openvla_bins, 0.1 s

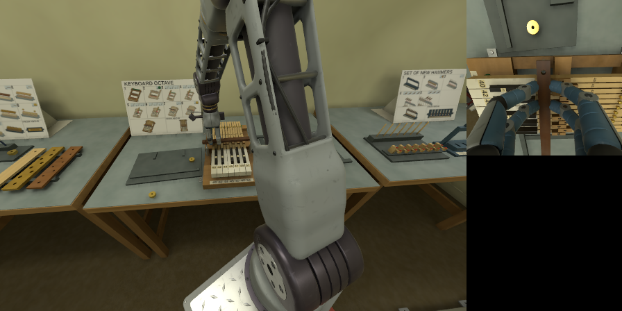R -84 -70 713, 4 74 67, -9 -67 74, 13, tips 18 -15 145, 18 15 145, -18 15 145, -18 -15 145. Base. Head -35 43. Camera 542, 0 -74 -68

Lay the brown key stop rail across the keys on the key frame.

127 130 129 128 128 128 0 128 128 128 128 128 128 128 128 128 128 128 128 128 128 128 128 128
